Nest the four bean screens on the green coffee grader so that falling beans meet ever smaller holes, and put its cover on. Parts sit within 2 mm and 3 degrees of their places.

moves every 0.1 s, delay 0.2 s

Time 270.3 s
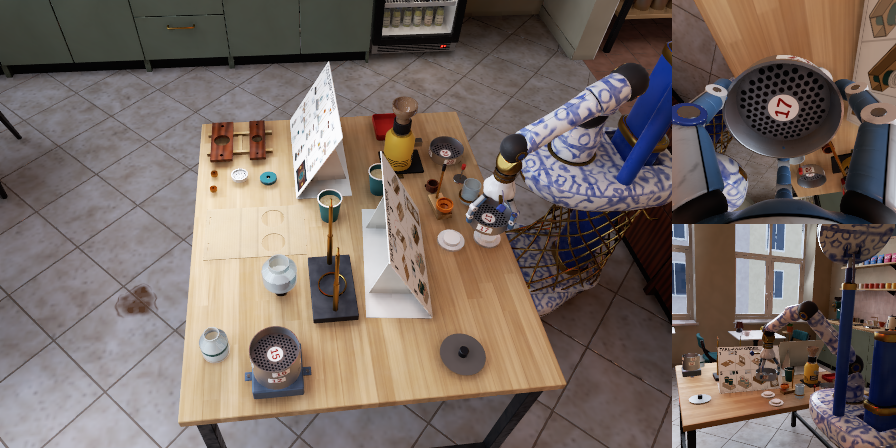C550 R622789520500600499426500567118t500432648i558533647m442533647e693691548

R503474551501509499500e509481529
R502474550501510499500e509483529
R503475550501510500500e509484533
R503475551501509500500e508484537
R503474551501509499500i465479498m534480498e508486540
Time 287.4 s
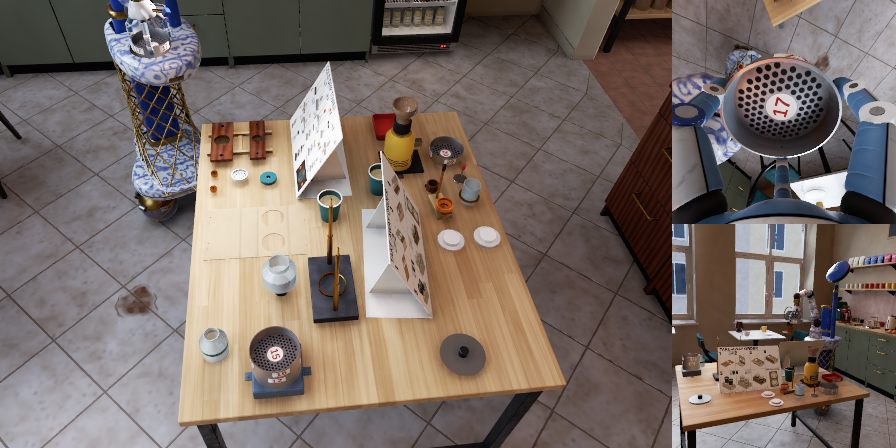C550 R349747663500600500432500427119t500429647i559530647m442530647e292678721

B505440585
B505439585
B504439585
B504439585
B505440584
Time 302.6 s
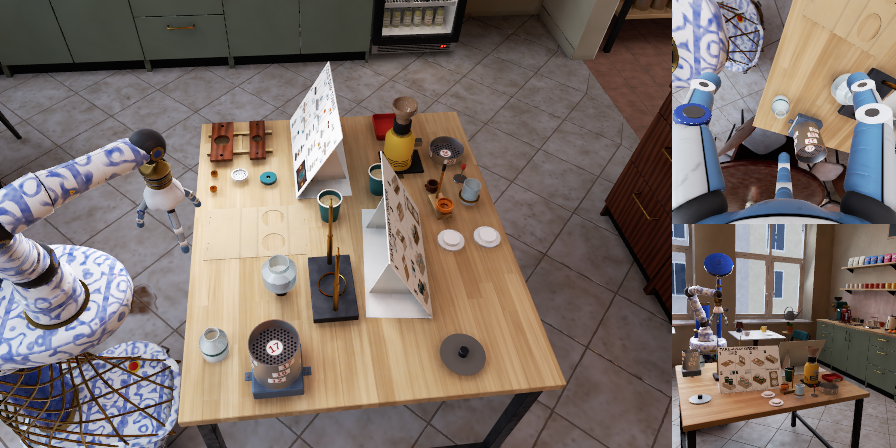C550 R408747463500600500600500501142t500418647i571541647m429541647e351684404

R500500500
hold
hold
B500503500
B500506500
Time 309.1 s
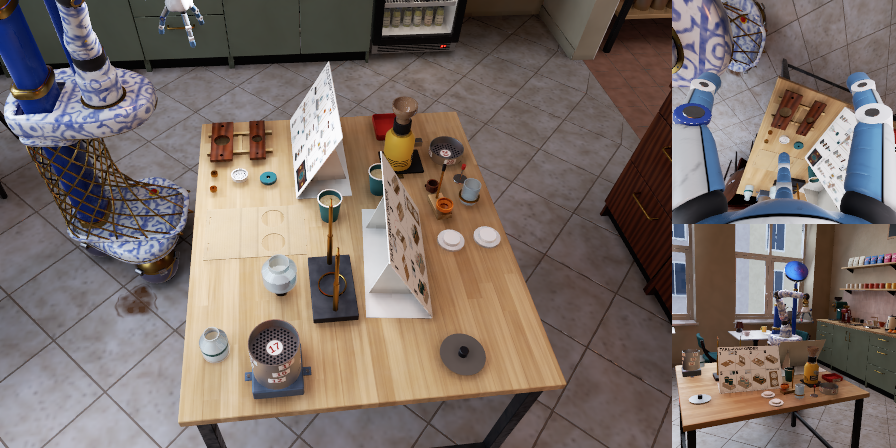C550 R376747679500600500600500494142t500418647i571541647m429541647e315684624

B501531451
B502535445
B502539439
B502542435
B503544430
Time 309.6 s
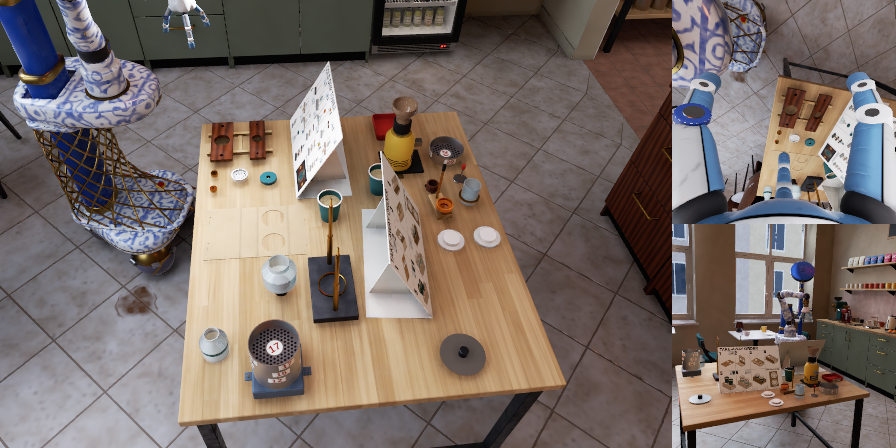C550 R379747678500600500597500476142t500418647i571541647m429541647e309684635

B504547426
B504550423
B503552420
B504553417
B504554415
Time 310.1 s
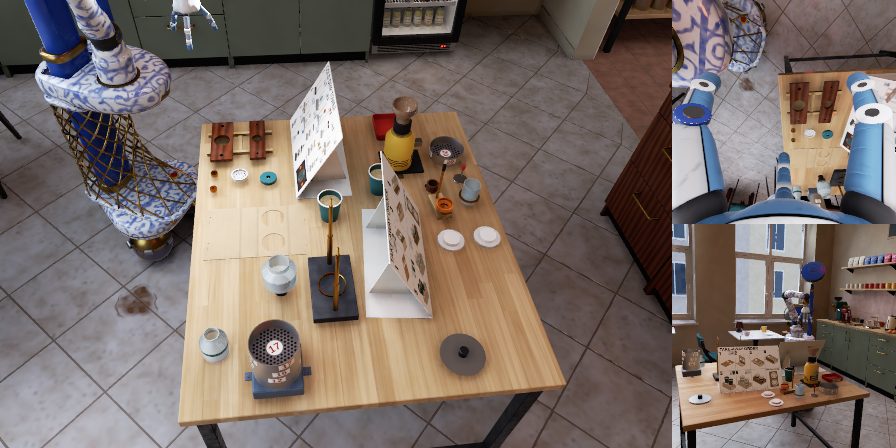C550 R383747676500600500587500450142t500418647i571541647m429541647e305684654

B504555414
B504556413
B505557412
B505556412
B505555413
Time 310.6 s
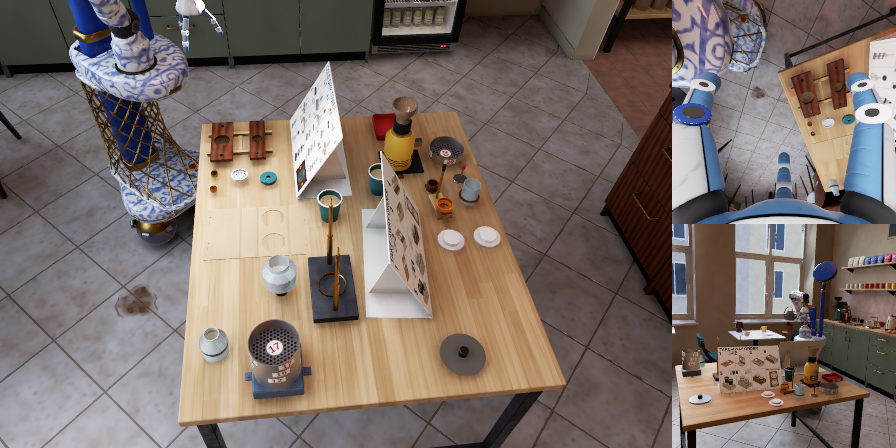C550 R387747672500600500567500426142t500418647i571541647m429541647e305684675

B504555415
B504554416
B504552419
B503550422
B503548425
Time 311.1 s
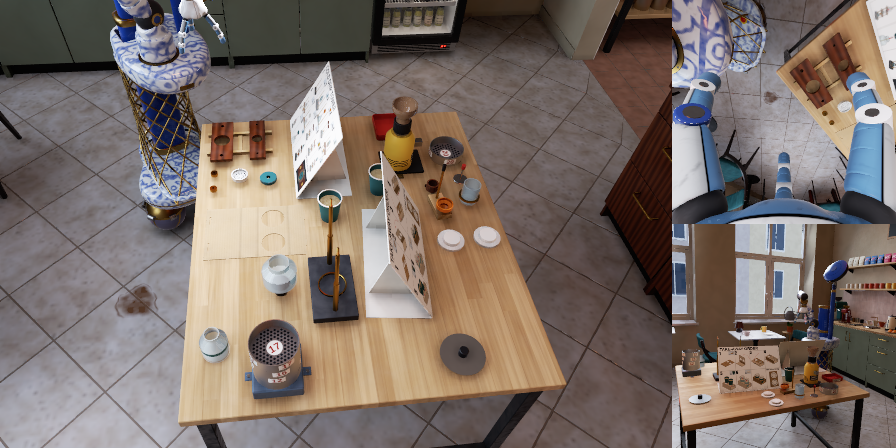C550 R389747667500600500541500409142t500418647i571541647m429541647e313684695

B503546429
B503543433
B502540438
B502536443
B502533449
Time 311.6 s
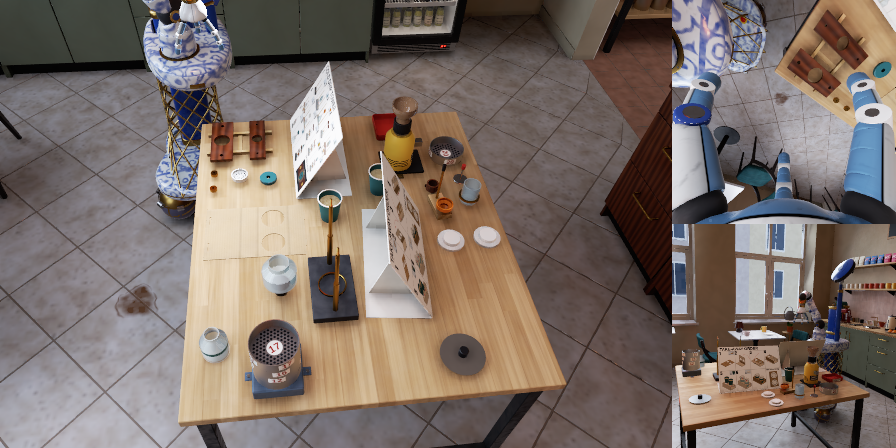C550 R390747663500600500516500401142t500418647i571541647m429541647e323684709

B501529455
B501525461
B501521468
B500517474
B500512481
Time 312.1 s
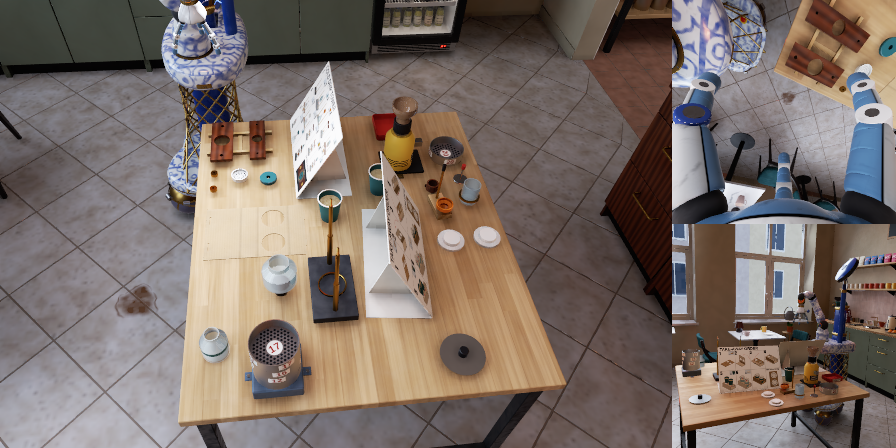C550 R390747660500600500501500400142t500418647i571541647m429541647e331684716

B500508488
B500503494
hold
hold
hold
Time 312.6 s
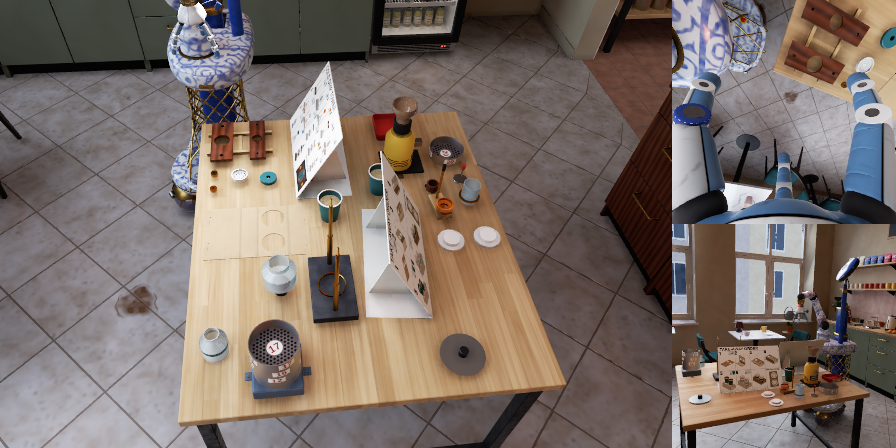C550 R390747659500600500497500400142t500418647i571541647m429541647e333684718

hold
hold
hold
B500502500
B500505500
B500510500
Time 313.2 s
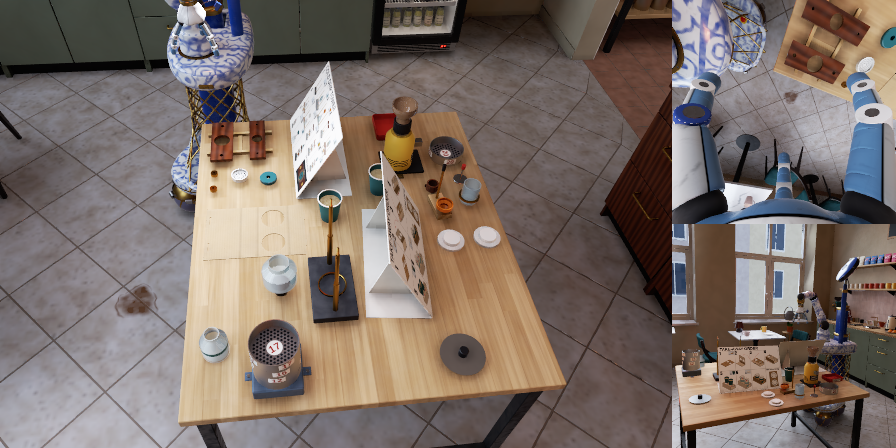C550 R390747659500600500497500400142t500418647i571541647m429541647e334684718

B500514501
B500518501
B500522501
B500526501
B499530501
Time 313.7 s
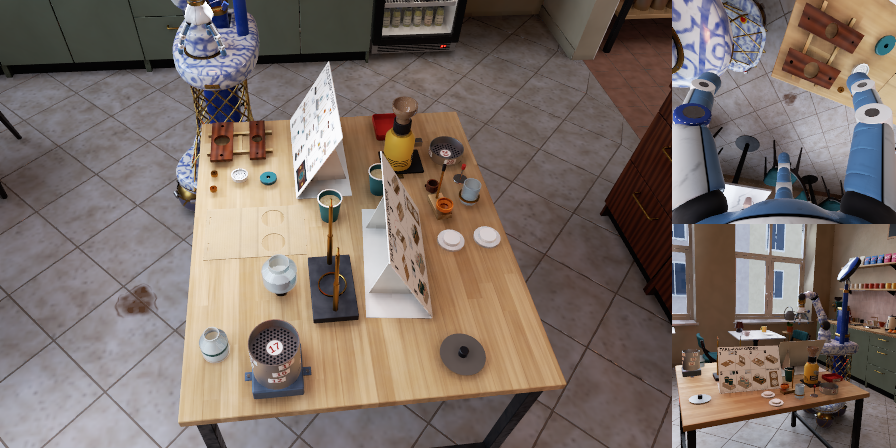C550 R398747660500600500497500400142t500418647i571541647m429541647e342684719

B499534501
B500537502
B500540502
B499543502
B499546502
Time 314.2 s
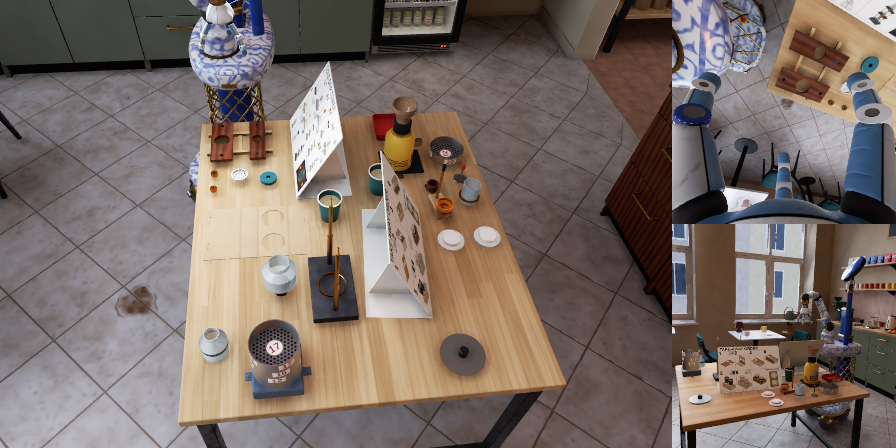C550 R417747661500600500497500400142t500418647i571541647m429541647e360684720

B500549502
B500551502
B499553502
B499555503
B499556503
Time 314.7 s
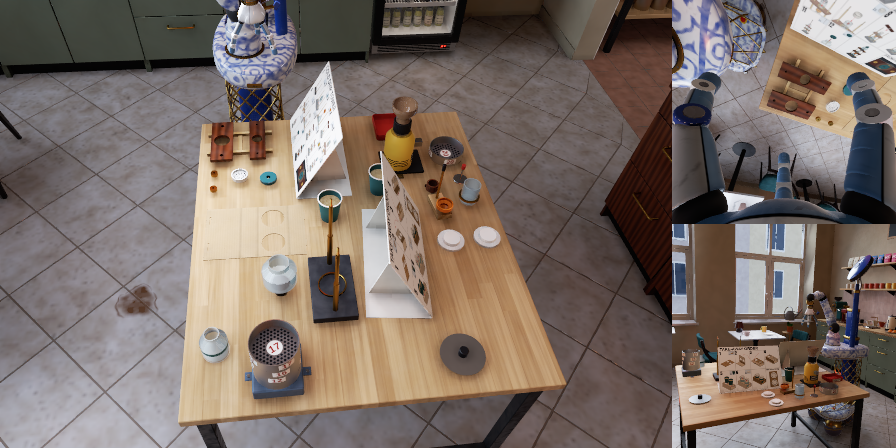C550 R443747664500600500498500400142t500418647i571541647m429541647e386684722

B499557503
B499558502
B500559502
B500559503
B499558503
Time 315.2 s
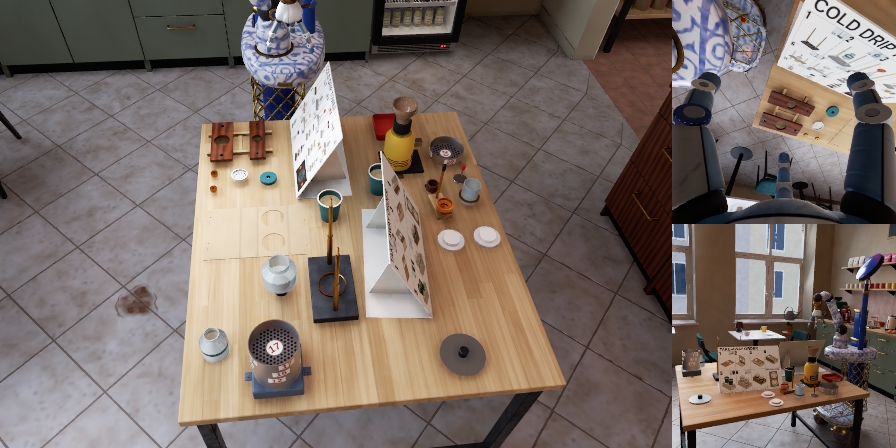C550 R474747667500600500499500400142t500418647i571541647m429541647e416684724

B499557502
B499557502
B500556503
B500555503
B499553502
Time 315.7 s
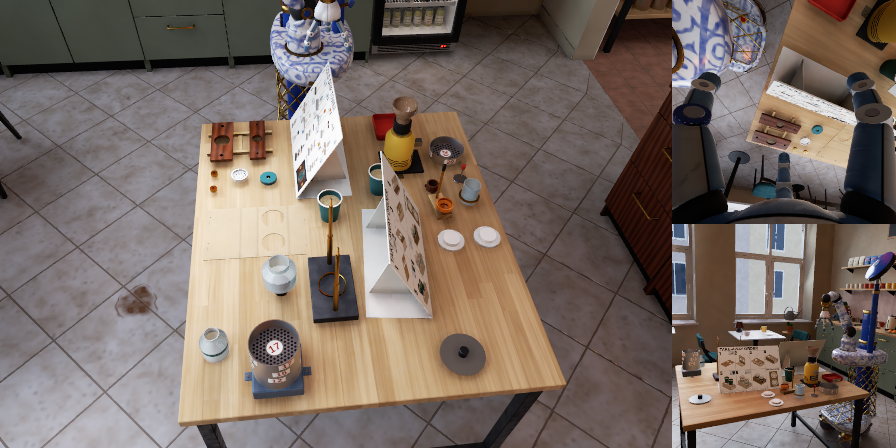C550 R505747670500600500500500400142t500418647i571541647m429541647e447684727

B499551502
B499548502
B500545502
B500543502
B500540502
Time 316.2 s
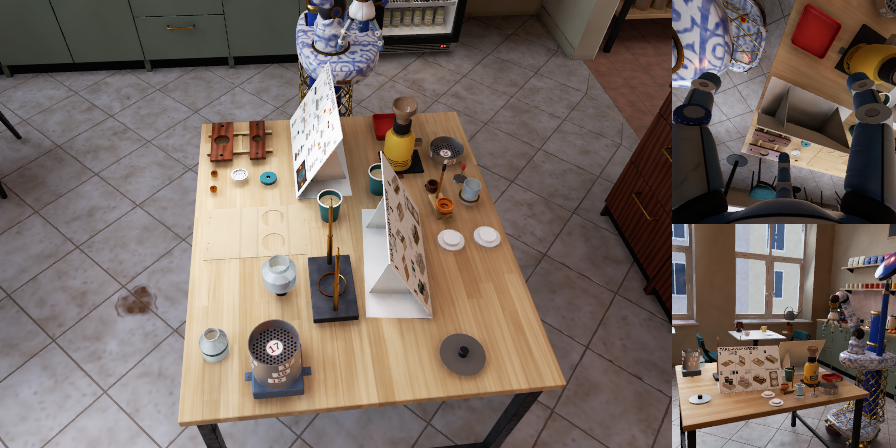C550 R532747673500600500501500400142t500418647i571541647m429541647e473684730

B499537501
B499533501
B500529501
B500525502
B500521501
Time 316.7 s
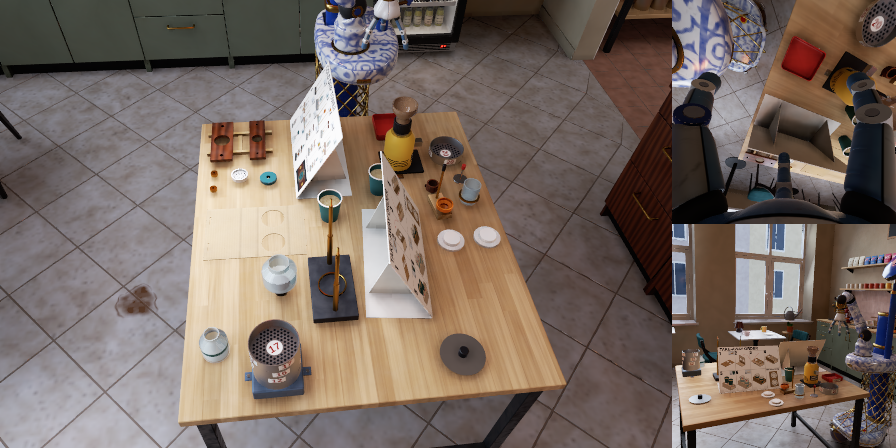C550 R551747676500600500501500400142t500418647i571541647m429541647e492684732

B500518501
B500514501
B500509500
hold
hold
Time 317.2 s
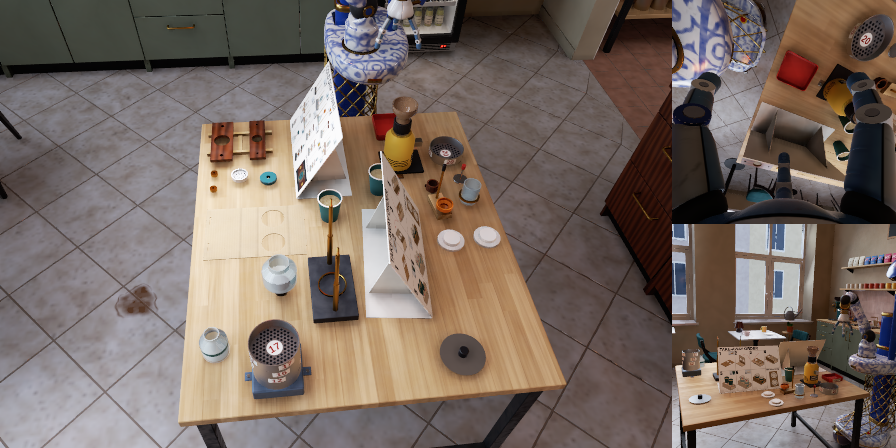C550 R560747677500600500502500400142t500418647i571541647m429541647e501684733

hold
hold
Re503498503
Re513491513
Re525485523
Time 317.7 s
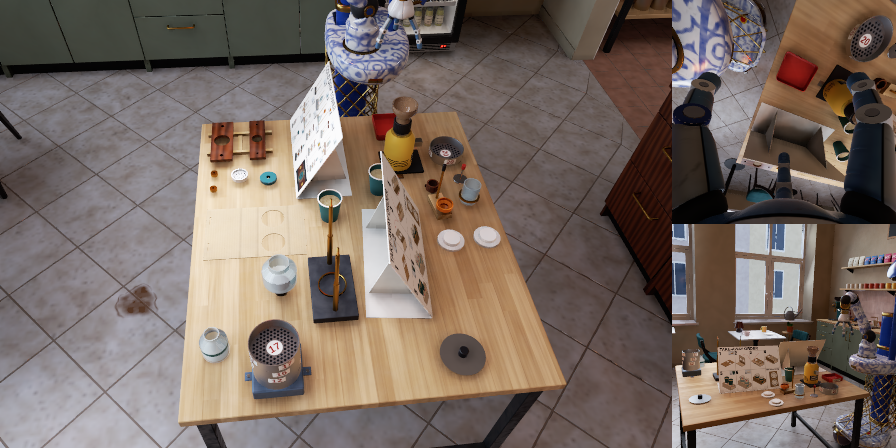C550 R560747677500600500502500400142t500418647i571541647m429541647e501683733

Re531483526
Re532486524
Re530489520
R500499500e528492517
Re525494514
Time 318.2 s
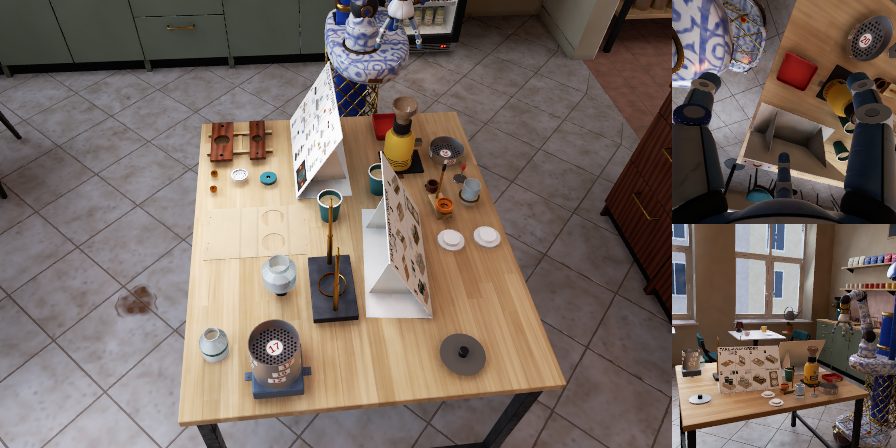C550 R560747677500600500502500400142t500418647i571541647m429541647e516676745

Re521496511
Re517497508
Re514498507
Re512499506
hold
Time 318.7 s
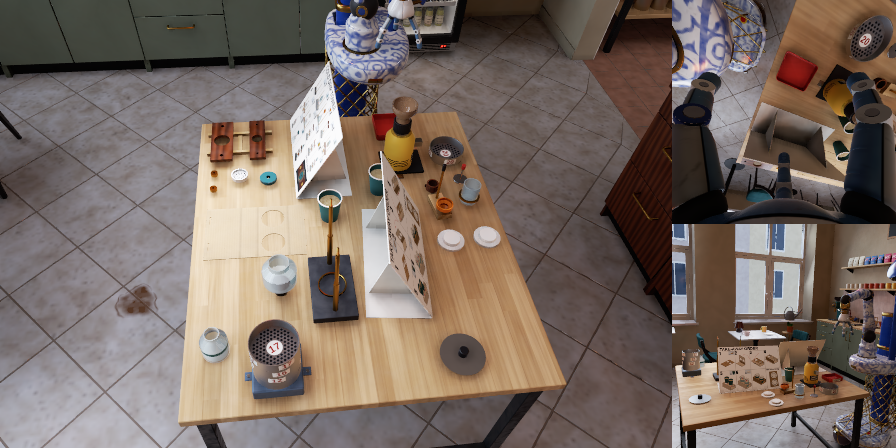C550 R560747677501600501501501400142t500418647i571541647m429541647e526674750

R504501496500501500500e513499499
R512502488500504500500
R522505478500508501500
R532506469500511500500
R537507463499514500500
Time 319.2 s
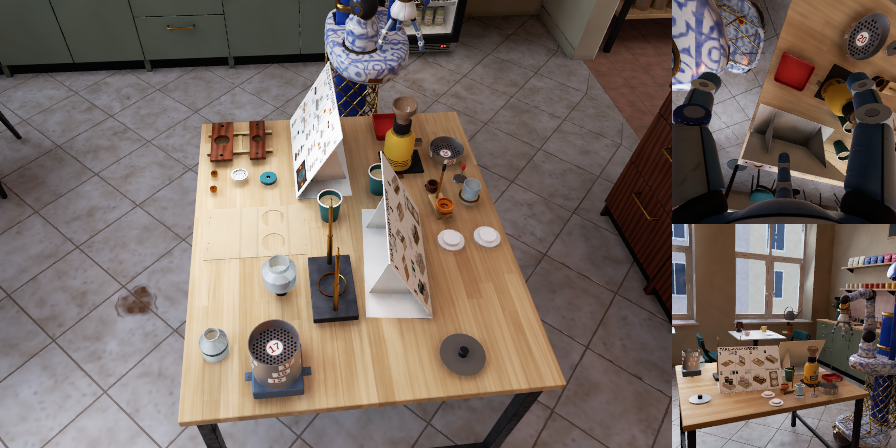C550 R565748672500600501496501400142t500418647i571541647m429541647e536674747

R540508460499515500500
R540509460499514499500
R540510460499514499500
R539514461499515499500
R538521462499515499500
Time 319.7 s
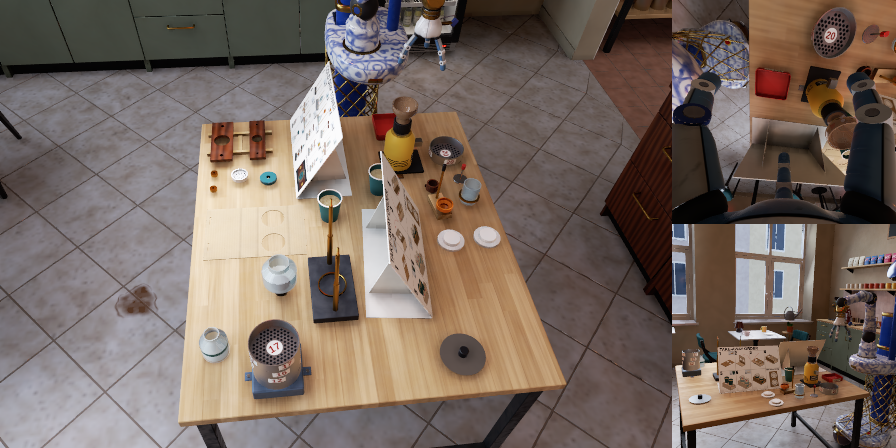C550 R585753652500600501471501404142t500418647i571541647m429541647e561682729

R534529466499515499500
R530537470499514499500
R525544475498514499500
R521549479498515500500
R518550482499515500500e520531483
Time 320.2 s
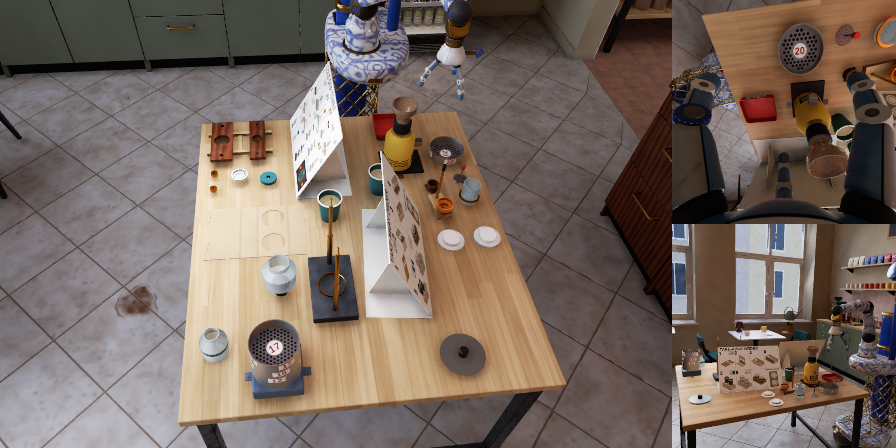C550 R602770635500600501446501416142t500418647i571541647m429541647e576699711

R516552484499515499500e519531484
R513553487499514499500
R509553492499514499500
R505546495499512499500
R502535498499509500500
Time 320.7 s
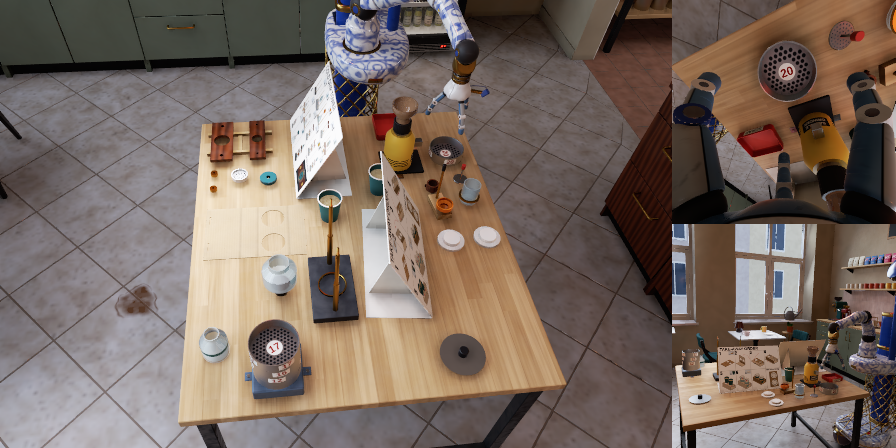C550 R609797628500600501426501433142t500418647i571541647m429541647e585716702

R501521500499506500500
R501509501
hold
hold
hold
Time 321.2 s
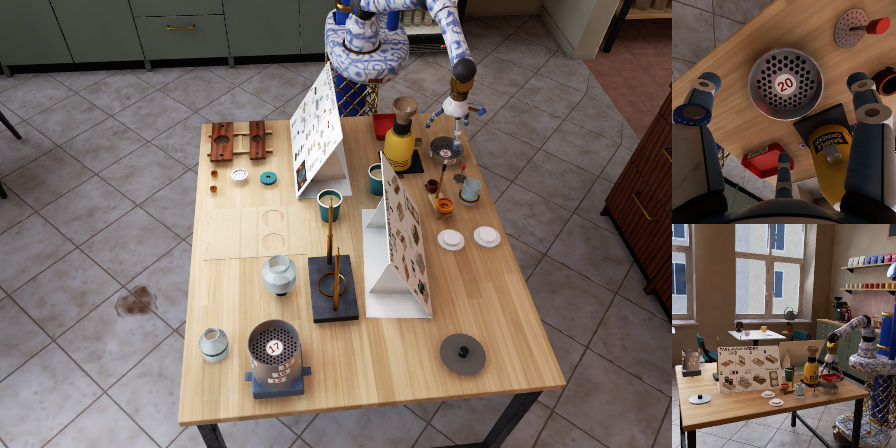C550 R610808627500600500420500440142t500418647i571541647m429541647e587720701

R500508499
R500518498499500500500
R500527498
R500531499
R500531499
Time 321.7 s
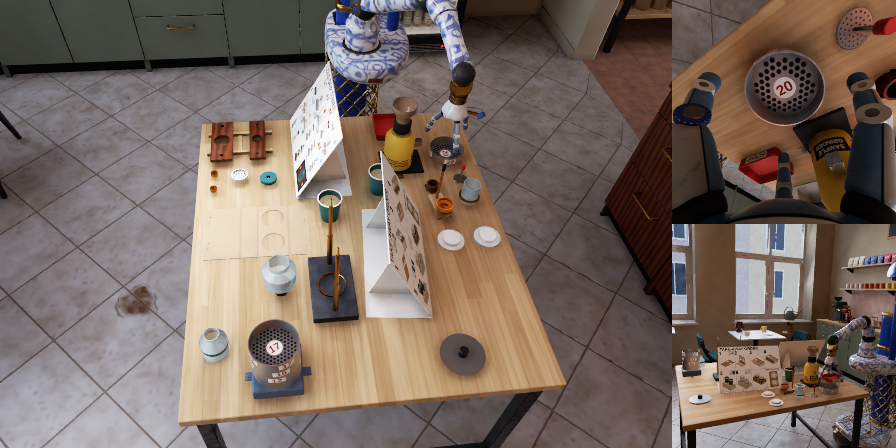C550 R610814627500600500420500440142t500418647i571541647m429541647e588723700

R500528499
R500522500
R500516500
R500508500
hold
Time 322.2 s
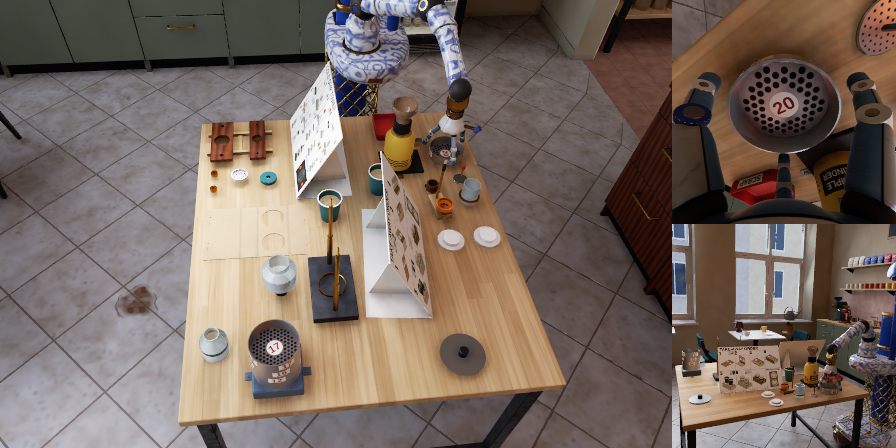C550 R610828626500600500420499440142t500418647i571541647m429541647e589730697

hold
Rt500503500i498499500m502499500
Rt500508500i493496500m507496500
Rt500512500i490494500m510494500
Rt500511499i491495499m509495499
Rt500508499i492495499m508495499
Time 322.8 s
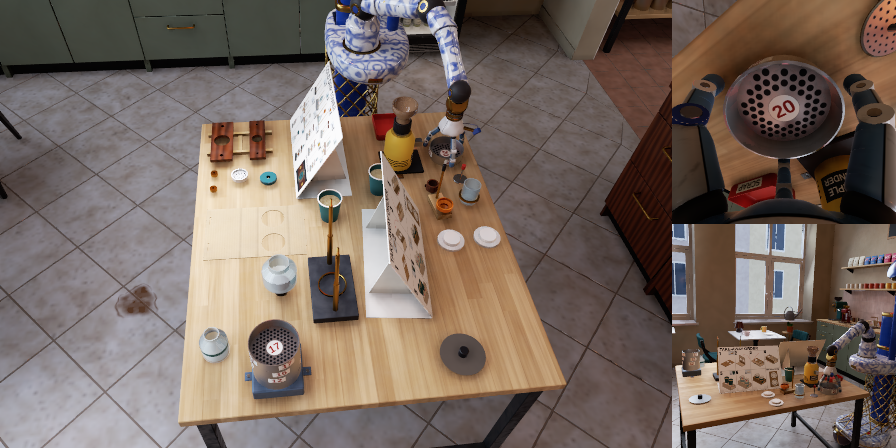C550 R610828626500600499420500440132t500426647i564537648m436537647e589730697

Rt500504500i501500499m503498499
Rt500498501i495497501m506497501
Rt500510503i479488502m520488502
Rt500522503i464480500m534480500
Rt500528502i461479498m537479498
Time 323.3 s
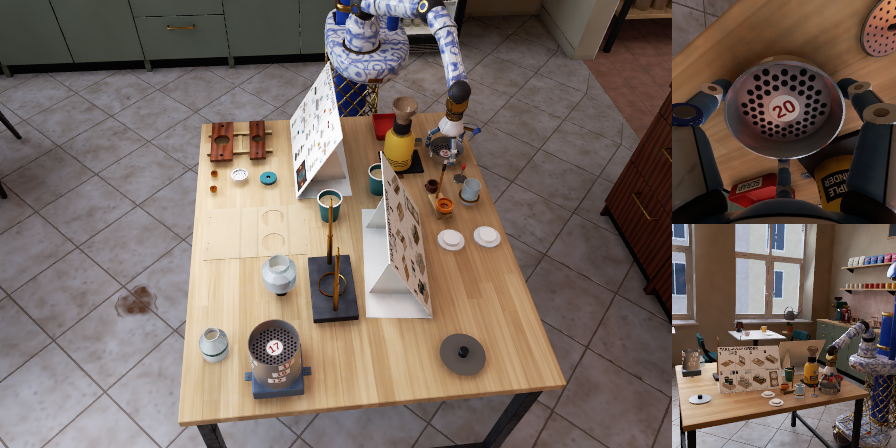C550 R610828626500600499420500440121t500430647i559534647m442533647e589730697

Ri462479497m537480497
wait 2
R500492500i463479497
R500481500
R500468500
R499458500t500525501i465479498m535480498e497480510
R498450501e496478511
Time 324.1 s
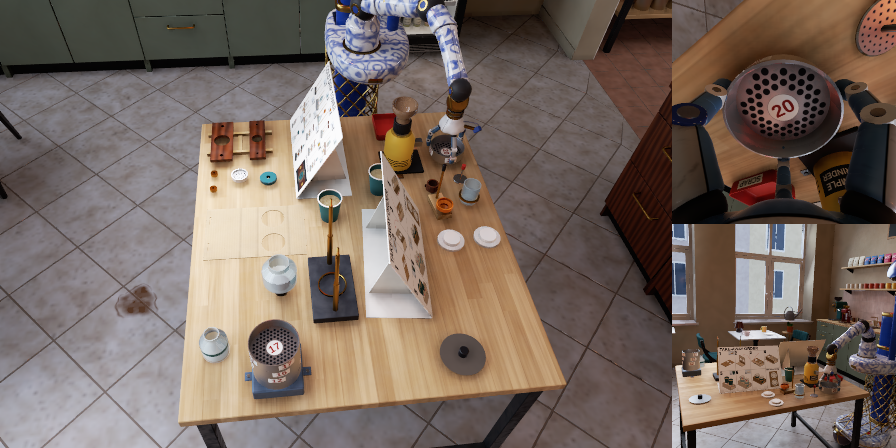C550 R610823626500600500420500440118t500431648i558533647m443532647e588726698

R497446502e494476510
R495445502
R494445503
R491446504
R490446505
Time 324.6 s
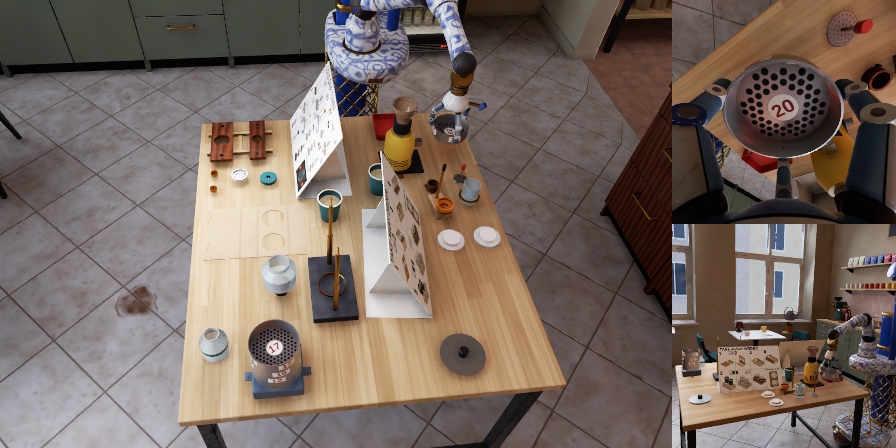C550 R609797627500600499420500440118t500431648i558533647m443532647e584714704

R488446506
R487447506
R482449509
R476454512
R467462517
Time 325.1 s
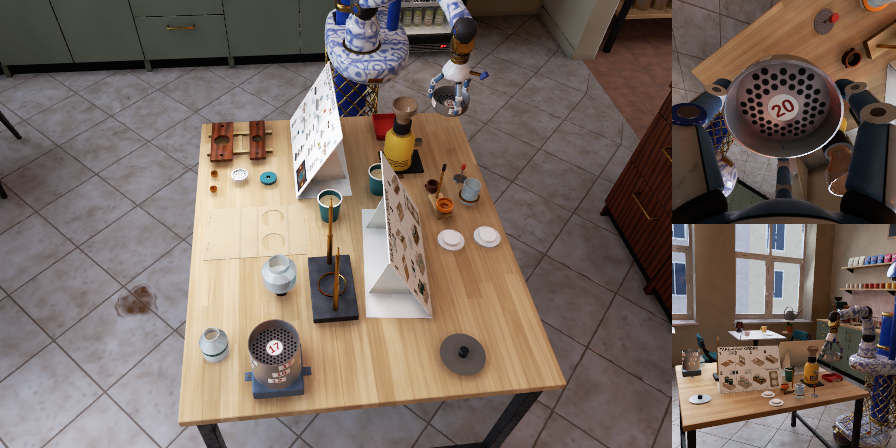C550 R603769630500600499420500440118t500431648i558533647m443532647e577702709

R460471520e481473524
R454481522e480473526
R452489524e477475527
R451494525
R451495525i465478498m534479498
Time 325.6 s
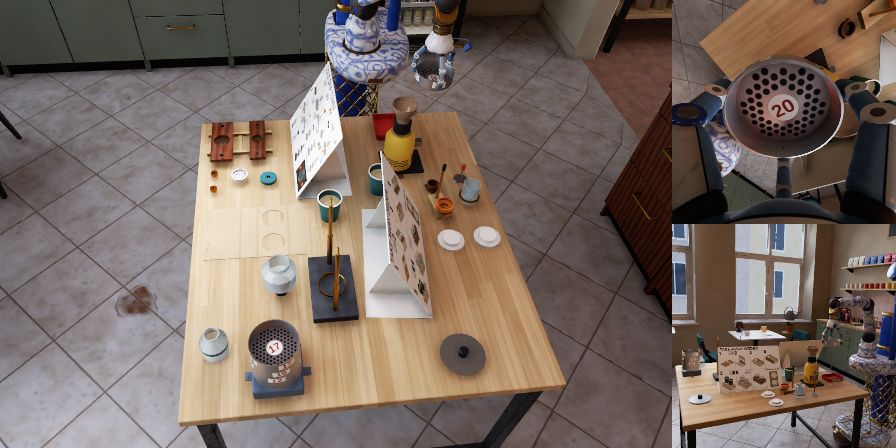C550 R584753640501600499420500440118t500431648i558533647m443532647e566687722

R451495524
R450496524
R450496525
R450496525
R451495525
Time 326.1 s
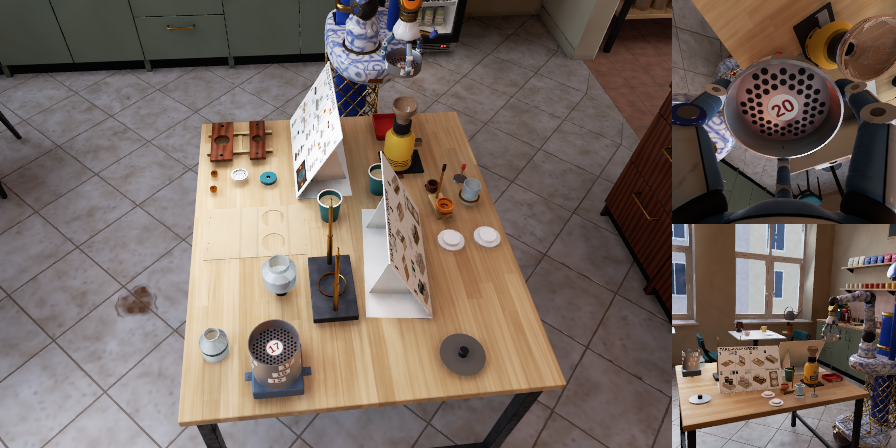C550 R558751653501600499420500440118t500431648i558533647m443532647e550678735

R451495524501501501500
R450496524
R451496524
R452495524
R455496522
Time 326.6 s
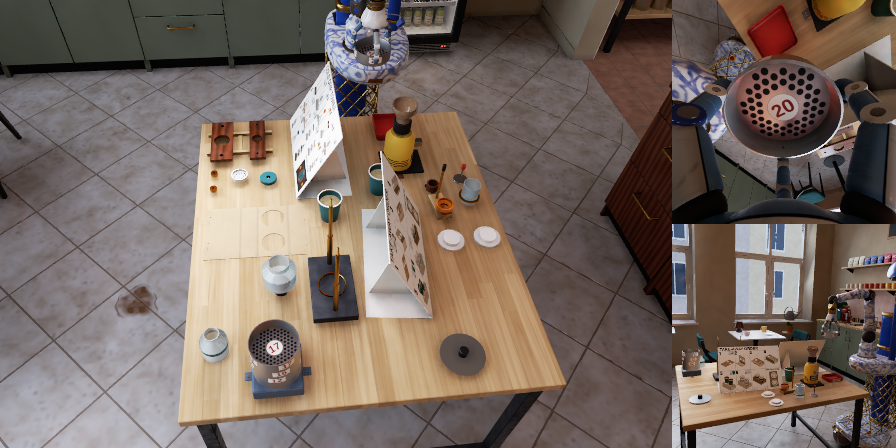C550 R532749665501600499420500440118t500431648i559532647m443532647e532674748

R464497518
R475498512e485501511
R487499506
R495499502
hold
